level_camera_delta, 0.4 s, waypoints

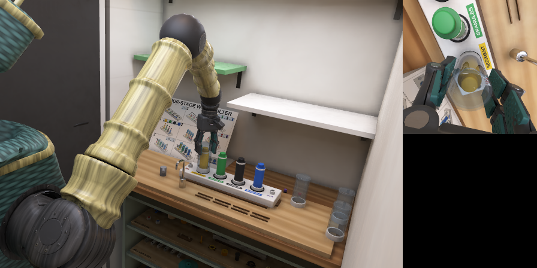R 64 502 1262, 0 100 1, -91 0 -41, 54. Base. Camera 1479, 3 33 94, 100 -9 0

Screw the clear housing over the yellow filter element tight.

R500500500500500500515 B500500500
